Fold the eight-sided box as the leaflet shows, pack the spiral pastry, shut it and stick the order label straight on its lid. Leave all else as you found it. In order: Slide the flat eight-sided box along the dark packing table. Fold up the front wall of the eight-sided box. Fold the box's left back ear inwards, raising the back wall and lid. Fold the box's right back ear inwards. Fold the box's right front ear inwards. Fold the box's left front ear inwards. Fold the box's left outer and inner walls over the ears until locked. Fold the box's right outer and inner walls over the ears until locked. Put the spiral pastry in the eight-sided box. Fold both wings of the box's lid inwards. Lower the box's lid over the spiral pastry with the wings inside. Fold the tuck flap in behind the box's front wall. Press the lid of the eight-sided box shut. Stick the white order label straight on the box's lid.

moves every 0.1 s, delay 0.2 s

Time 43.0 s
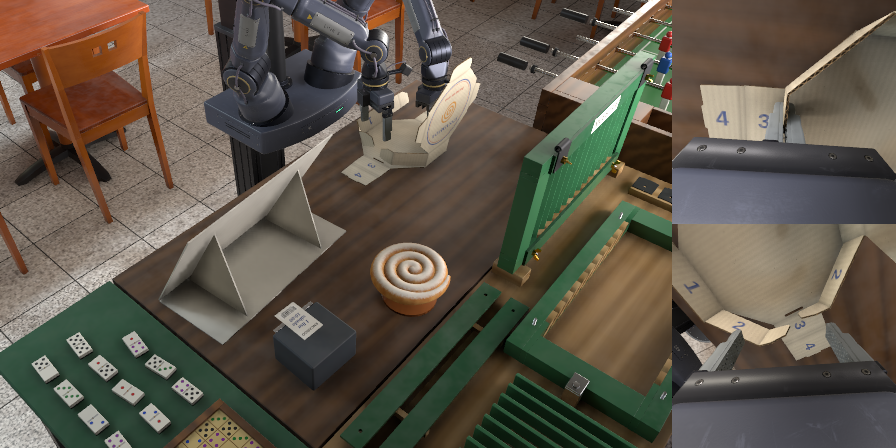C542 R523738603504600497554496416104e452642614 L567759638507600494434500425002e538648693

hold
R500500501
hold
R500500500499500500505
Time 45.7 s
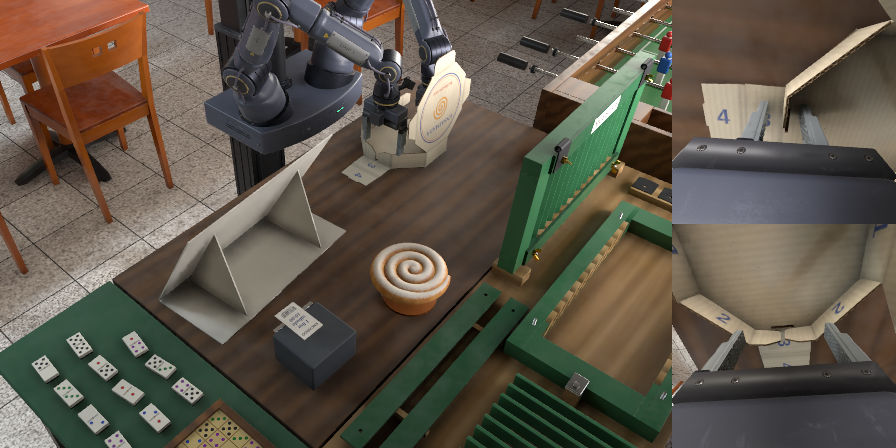C542 R528748599500600499575500434101e462649607 L567757638507600495434501425039e537647694

L483474528499459504500
R497508502500500500500 L483485530500454504500
L483493532500450504500
L482497532500450504500
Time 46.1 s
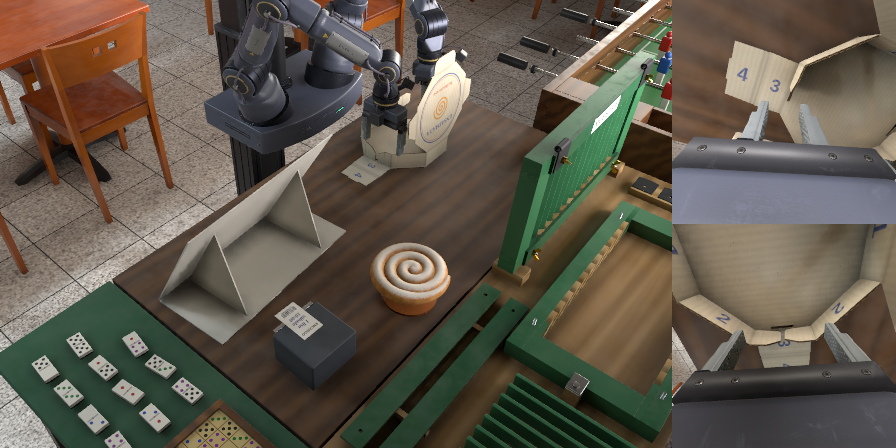C542 R528748599500600500575500434101e462649607 L562742646505600495465497406039e529640707

L482499532501450504500
L482500532501451504500
L485501526501458502500
L489501520501468501500
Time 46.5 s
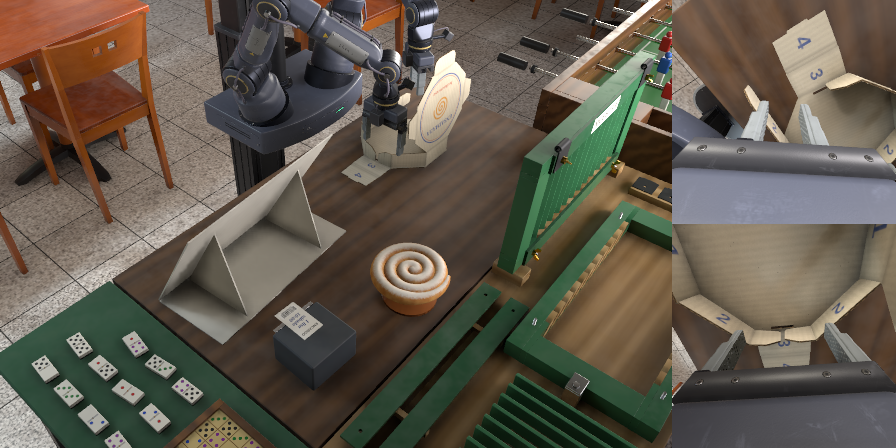C542 R528748599500600500575500434101e462649607 L556740657502600497527497404039e523636716

L493501512501481501500
hold
hold
L499500500500500500500
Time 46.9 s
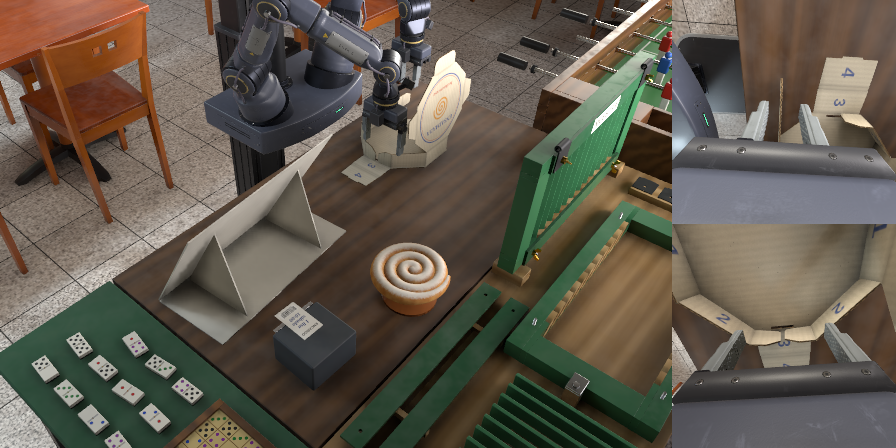C542 R528748599500600500575500434101e462649607 L550740668500600499574499433039e520635723

hold
L499501500
L500510501
L499520502500500500482
L499527502
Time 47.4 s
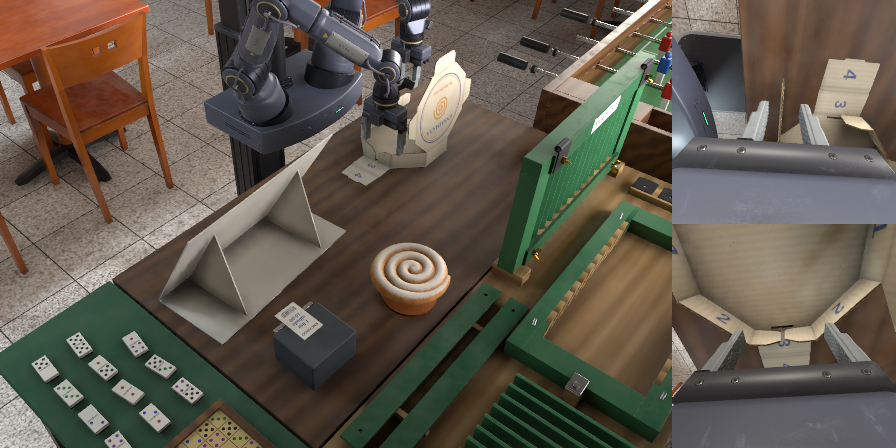C542 R528748599500600500575500434101e462649607 L550741668500600499575500434039e520635723

L499528501500500500470
L500524500
L499518500500500500468
L499510500
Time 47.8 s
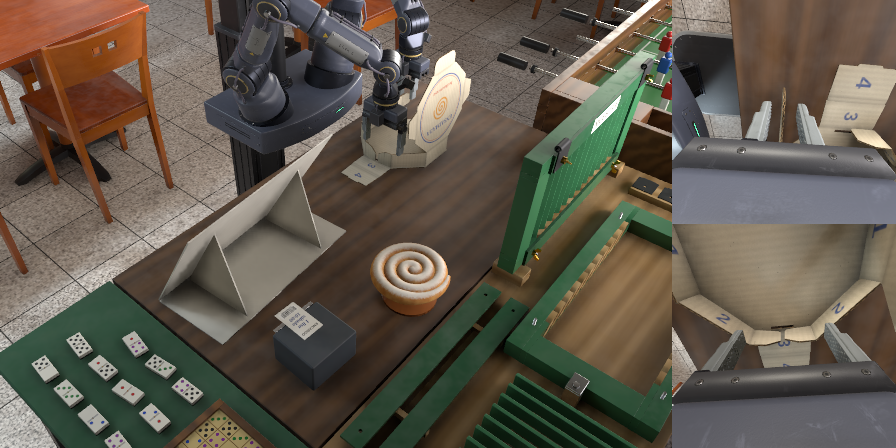C542 R528748599500600500575500434101e462649607 L550752668500600500575500434025e522636715

hold
L500502500
L501502499499504499500
L506502493499523499500
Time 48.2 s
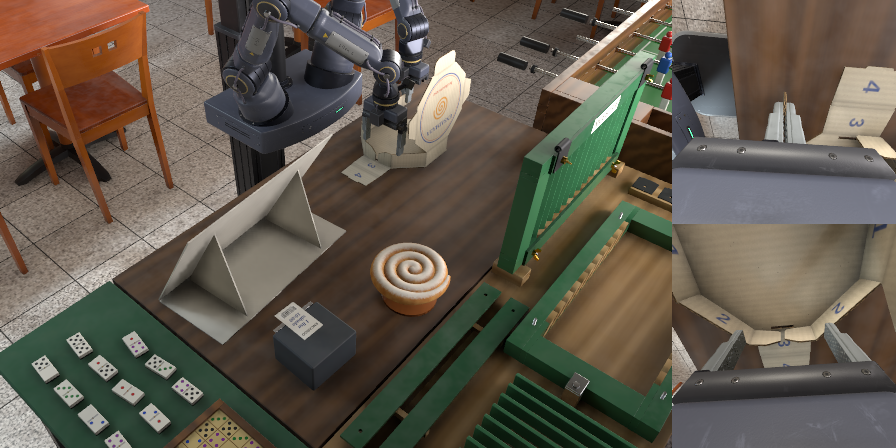C542 R528748599500600500575500434101e462649607 L550755668499600500575501434002e523637711

L512502486499544499500
L514502480499556499500
L512502477499557498500
L510502475499560498500
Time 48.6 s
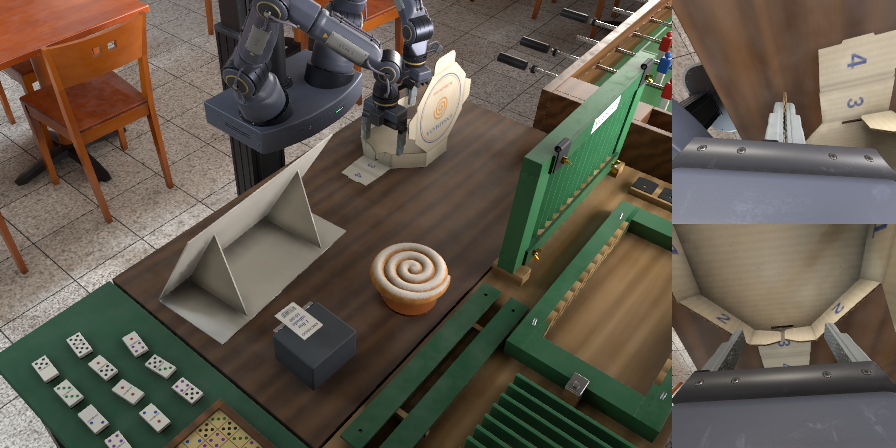C542 R528748599500600500575500434101e462649607 L553755665499600500551501414002e526638710

L506501475499559498500
L503501474499560498500
L501501474498557498500
L498501469498554498500
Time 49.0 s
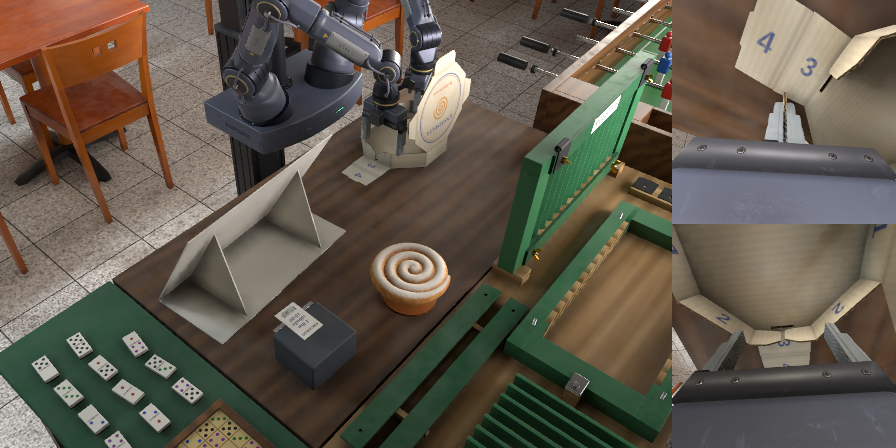C542 R528748599500600500575500434101e462649607 L557756654498600501460500408002e534642706

L496501463498548498500
L490500456499534499500
L484500453499517499500
L478500458
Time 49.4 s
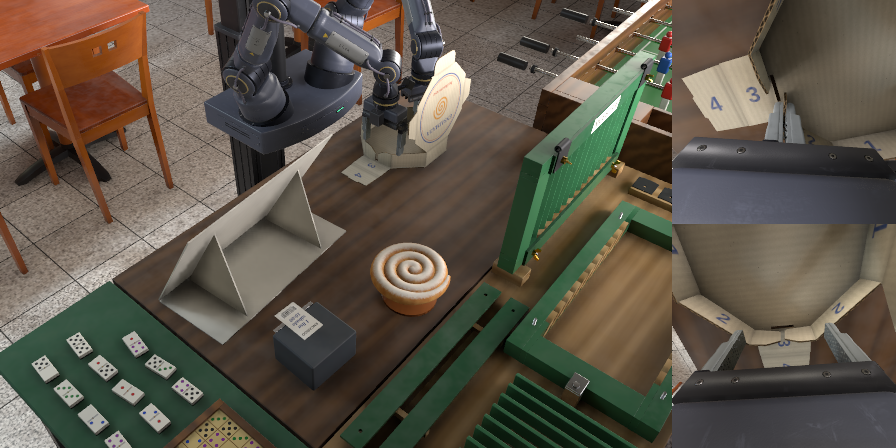C542 R528748599500600500576500435101e462649607 L557756641499600501410500457002e540646700

L478500470
L487500485498507499500
L498500501498517499500
L507500514498522499500
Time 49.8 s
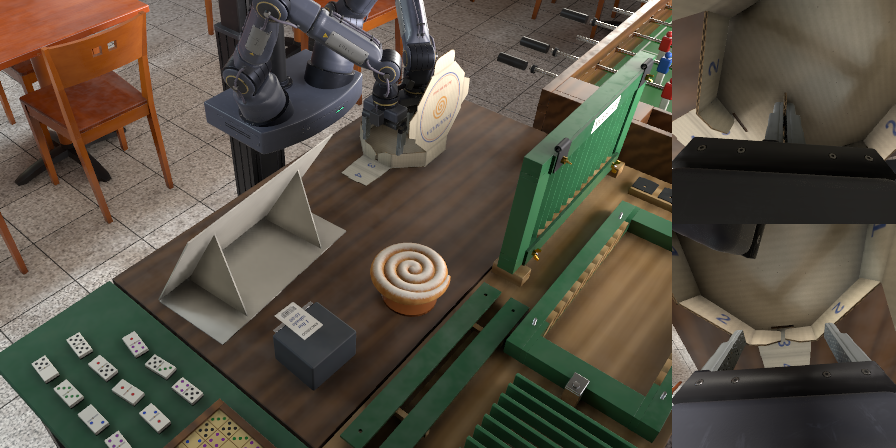C542 R528748600500600500576500435101e462649607 L550756626499600501406500466002e539651689

L511500522499522499500
L511500528499520499500
L510500531499518499500
L506500527499518499500
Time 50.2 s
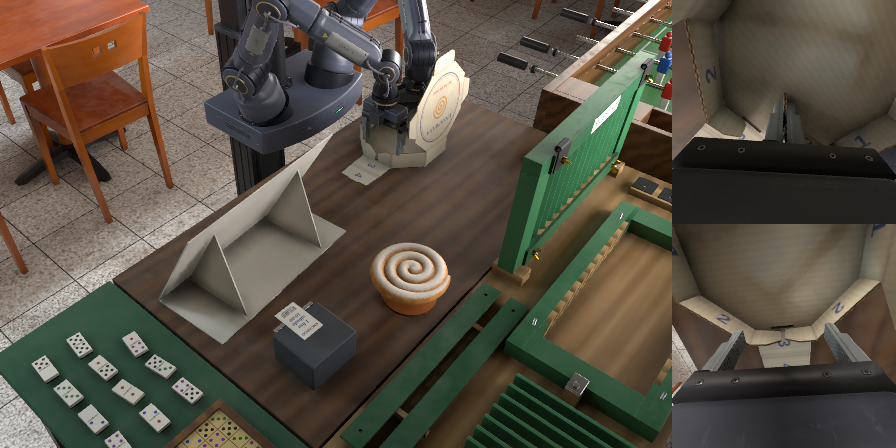C542 R528748600500600500576500435101e462649607 L552756632499600500400499495002e542650693

L503500522499516498500
L503500513500501498500
L505500506500484499500
L507500503500474499500
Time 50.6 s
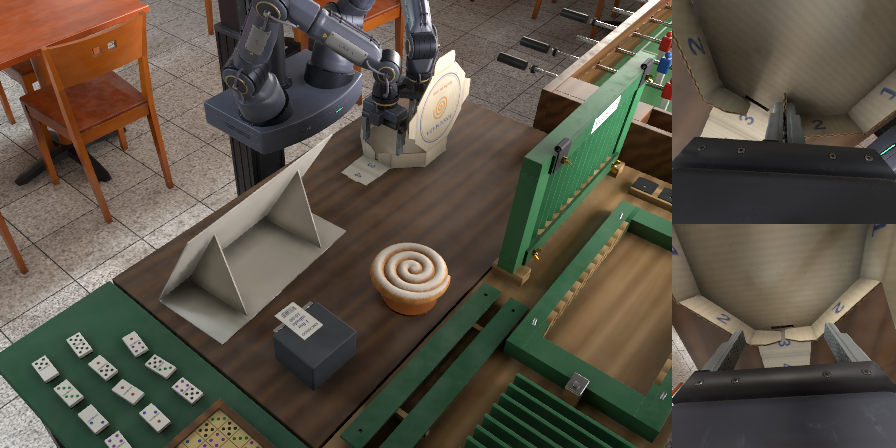C542 R528748599500600500575500434101e462649607 L553756642499600500401499517002e544648702

L507500502500471499500
L507500502500469499500
L507500503500467499500
L507500504500459499500
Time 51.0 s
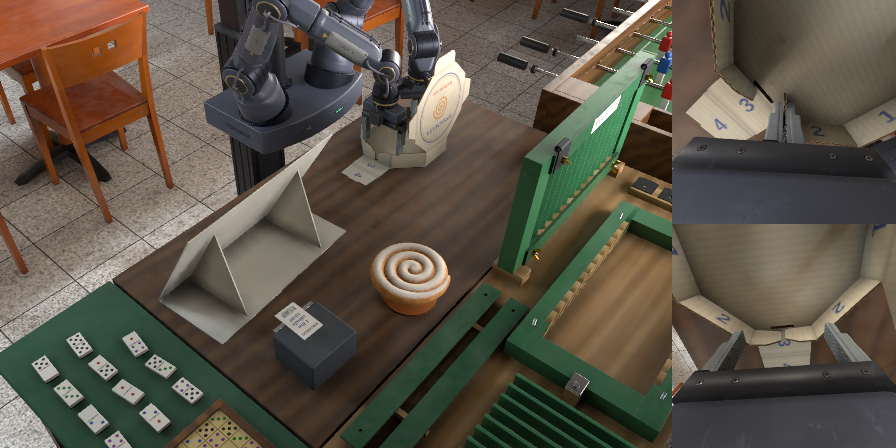C542 R528748599500600500575500434101e462649607 L555756643499600500402499480002e542647702

L508500505500452499522
L505500503500466499500
hold
hold
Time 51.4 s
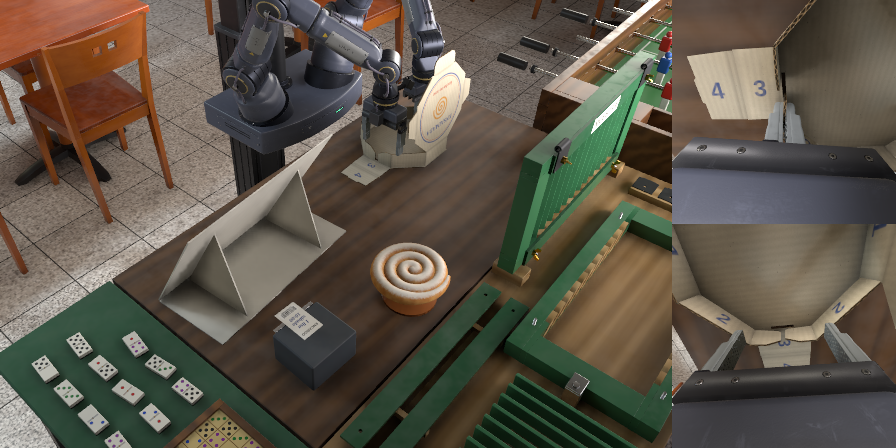C542 R528748599500600500575500434101e462649607 L558756645499600500429500429002e539646700

hold
hold
L500496501
L500482501
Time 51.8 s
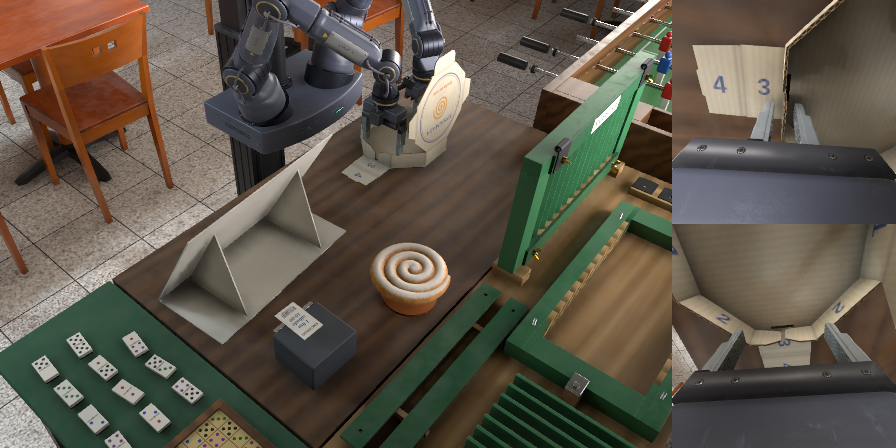C542 R528748599500600500575500434101e462649607 L558756645500600500433500426024e538645700

L500467500499503500540
L503469500498518501540
L508479502497535501540
L512490504496547501540
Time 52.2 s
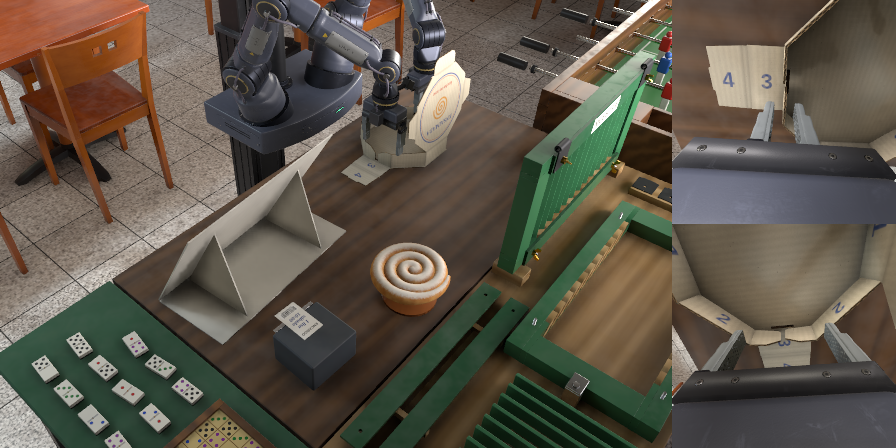C542 R528748599500600500575500434101e462649607 L559747645500600499430499429025e536643704

L513496504495552501540
L513499504495555500540
L513501504494556499529
L514507504493556499500
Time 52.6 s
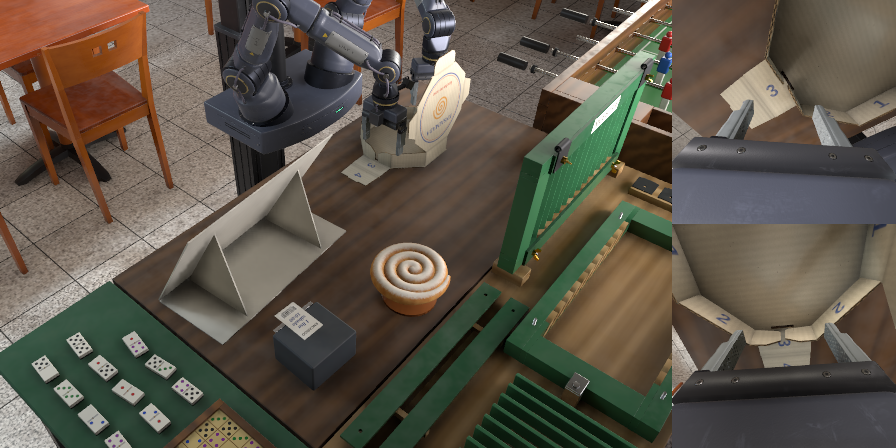C542 R528748599500600500575500434101e462649607 L564744646496600495401495489083e541644711

L514515505493552498500
L509525504495535499500
L503530502497515499500
L500521500499504500500
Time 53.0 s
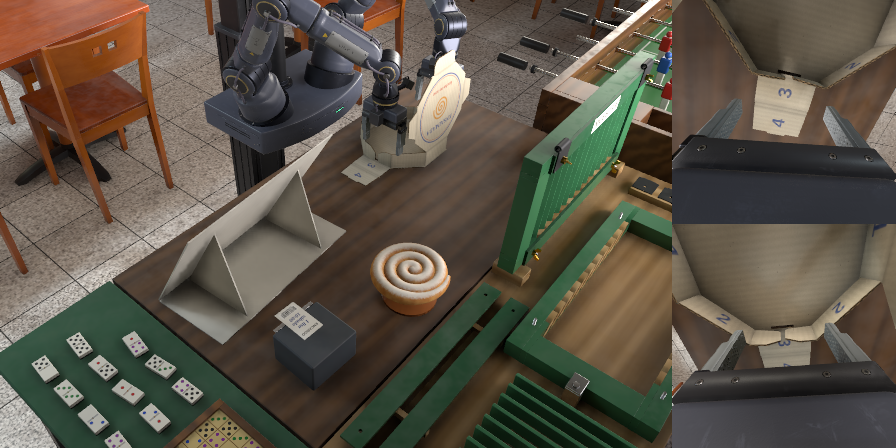C542 R528748599500600500575500434101e462649607 L569748648491599490421499561105e548648716

hold
hold
hold
hold
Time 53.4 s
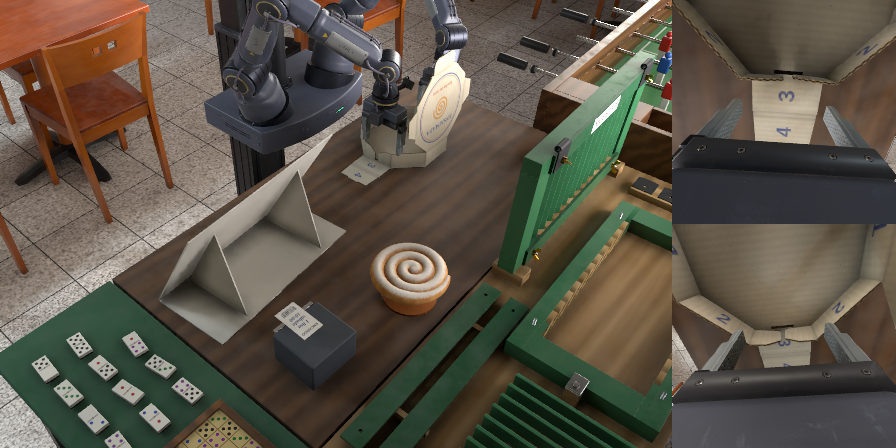C542 R528748599500600500575500434101e462649607 L570755648490599489425500566105e552651714

hold
L499499500
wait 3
L497509501500499499500
L496517501500499499481
L497513501
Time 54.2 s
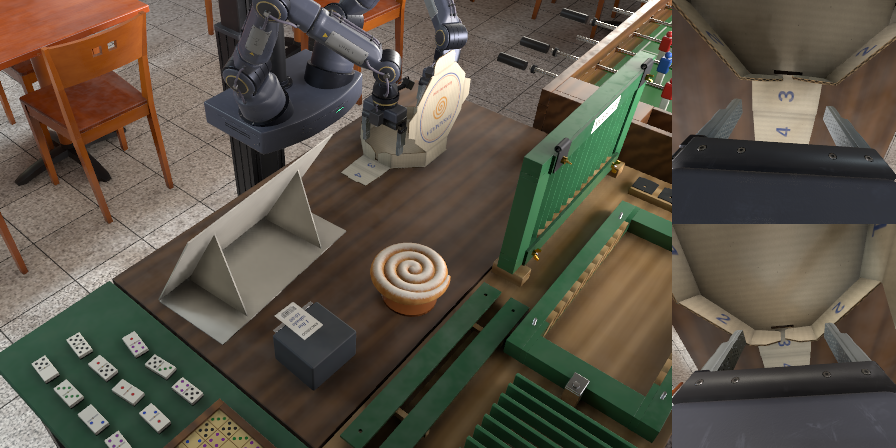C542 R528748599500600500575500434101e462649607 L570755648491599489425500566105e552651714

L499504500
hold
hold
hold
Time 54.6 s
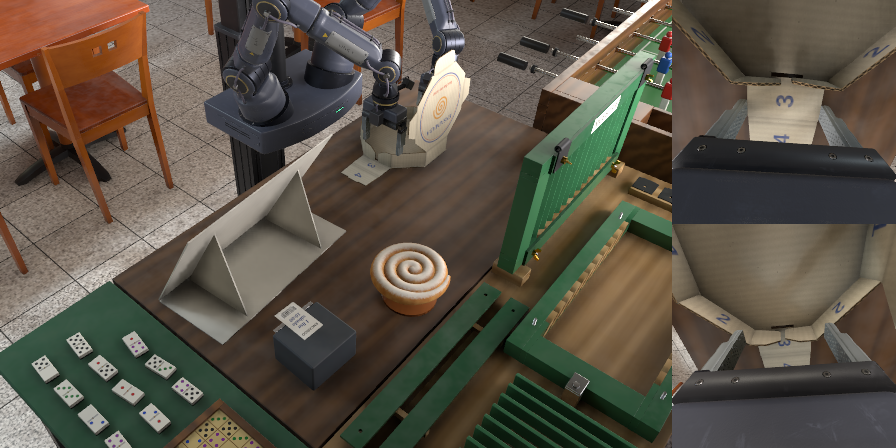C542 R528748600500600500575500434101e462649607 L569759649491599489424500565092e553652712

L499500500501500499500
L499497500506500495500
L499494499513500489500
L497490498521500482500
L496488497527500478500
L495488495528500477500
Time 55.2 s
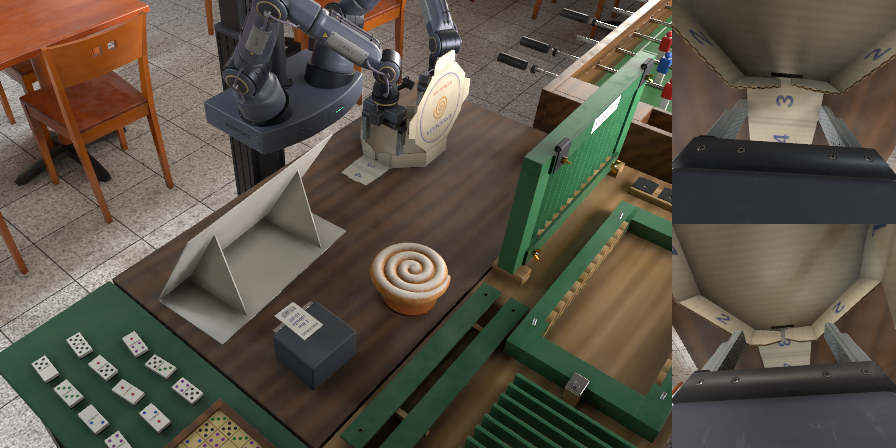C542 R528748600500600500575500434101e462649607 L569758649499600498424500565091e550651708

L494488494526500478500
L495492495516500487500
L497497497503501498500
L500502501488501510500
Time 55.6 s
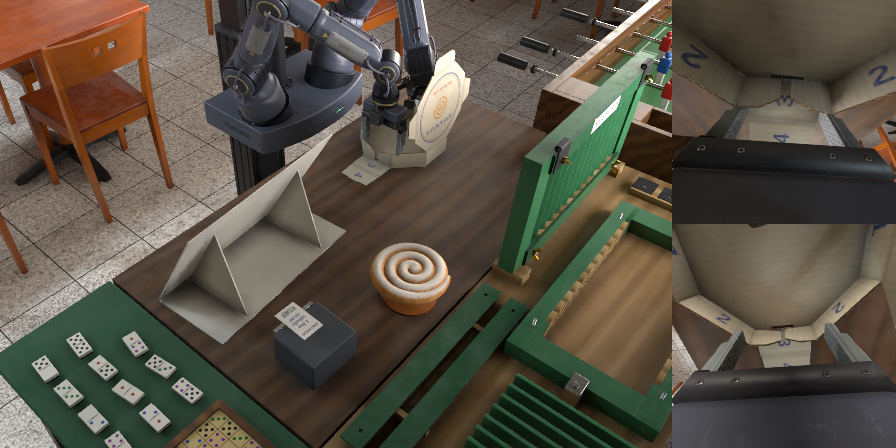C542 R528748600500600500575500434101e462649607 L568754648528591532424500565091e539652686

L502505503480500517513
L501503502484500513500
L500501501494500505500
hold
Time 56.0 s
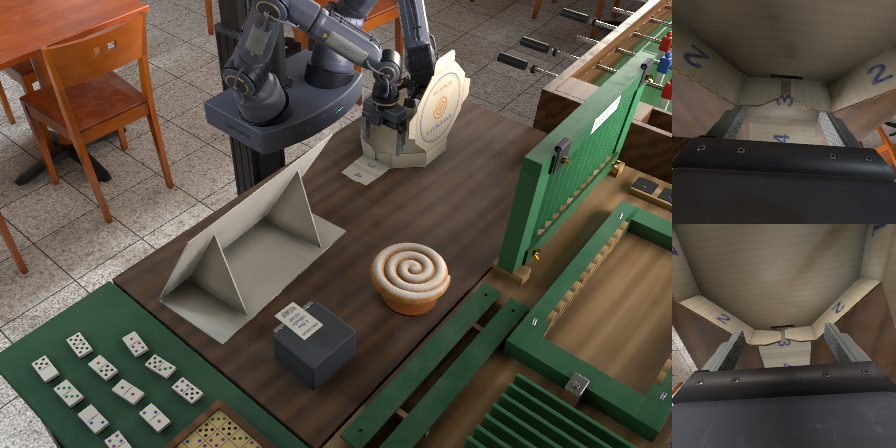C542 R528748599500600500575500434101e462649607 L568755648523594527424500565091e542651692

hold
L500499500
hold
hold
hold
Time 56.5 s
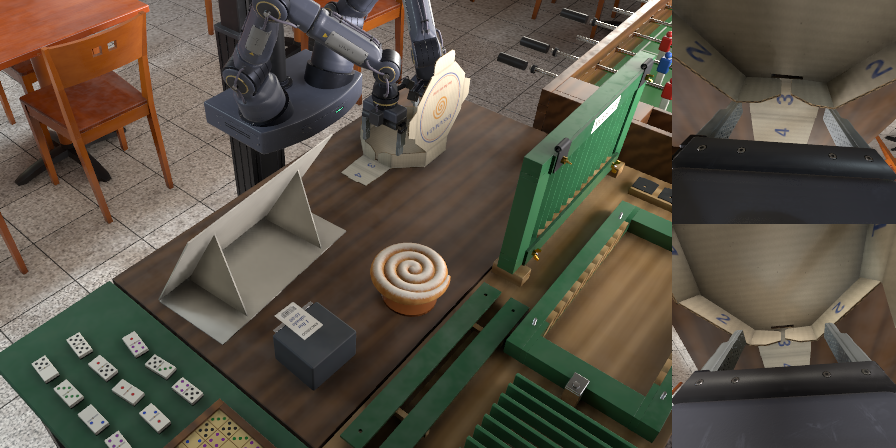C542 R528748599500600500575500434101e462649607 L568755648519596522424500565104e543650695

hold
L505490507495500505500
L511481515489500510460
L519481525485499513460
L525488532484500514460
L527502532483500514460
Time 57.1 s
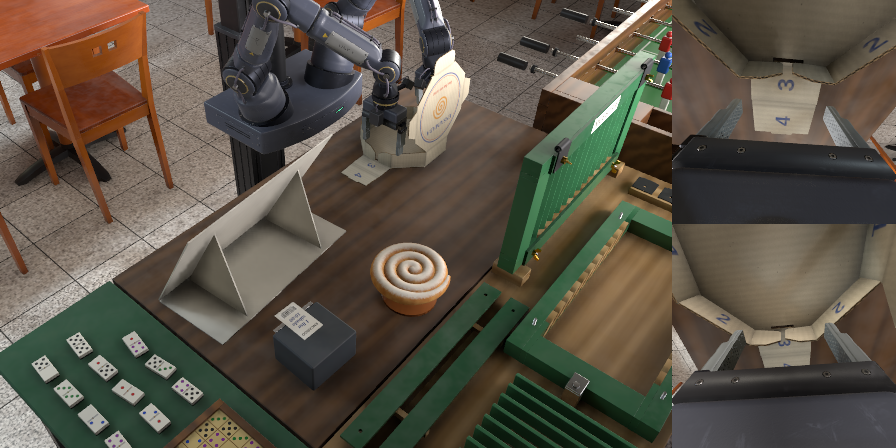C542 R528748599500600500575500434101e462649607 L571750652510599512424500565104e545648703

L525514529483500514466
L513524516487500511500
L502526503491500508500
L494517495495500504500
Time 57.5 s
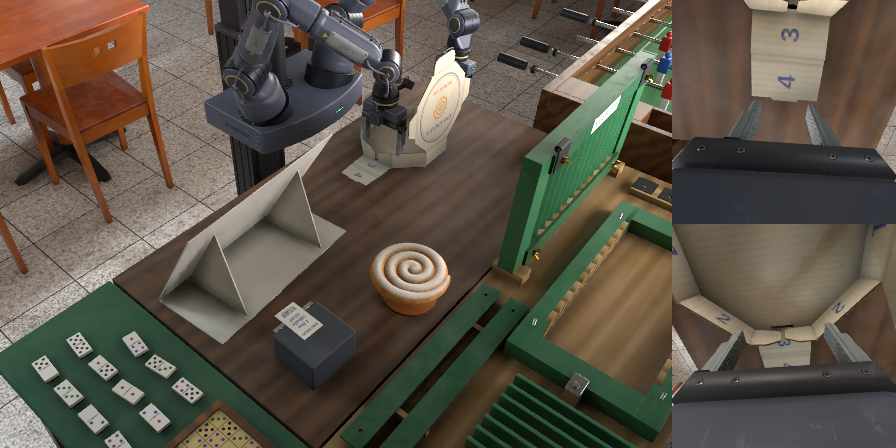C542 R528748599500600500575500434101e462649607 L582753664490599489424500565051e550649722

L493506494497500502500
L493493493497500502500
L493485493496500503500
L491476490494500505500
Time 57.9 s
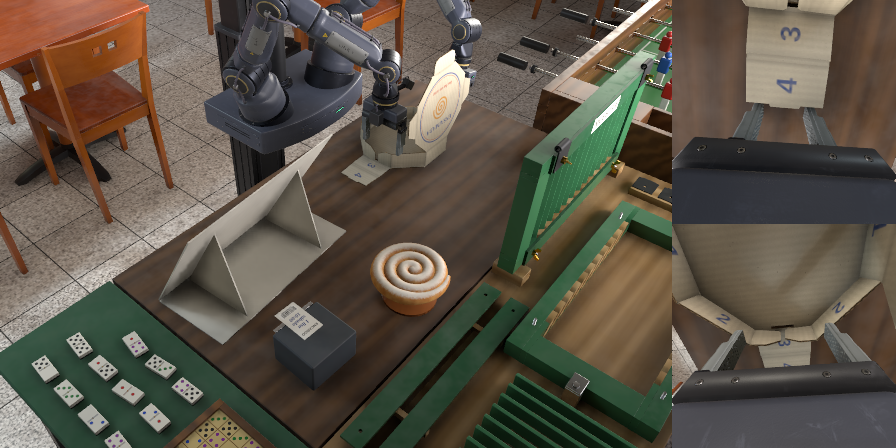C542 R528748599500600500575500434101e462649607 L580758662484597481424500565051e555652723

L487471486492500507500
L482469480489500510500
L480472477487500512500
L478479476484500514500
